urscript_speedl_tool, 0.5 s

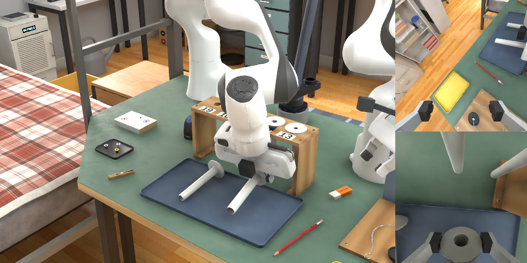R 125 705 1086, 16 95 26, 85 0 -53, 54. L 318 521 835, -68 71 -16, 1 23 97, 80. Camera 1467, -2 47 88, 100 3 0

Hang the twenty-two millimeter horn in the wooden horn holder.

speedl(in_tool([0.132, 0.021, -0.232, -0.11, 0.08, 0.11]), a=5) # right
rq_move(112) # right
speedl(in_tool([0.000, 0.000, 0.000, 0.00, 0.00, 0.00]), a=5) # left
rq_move(0) # left
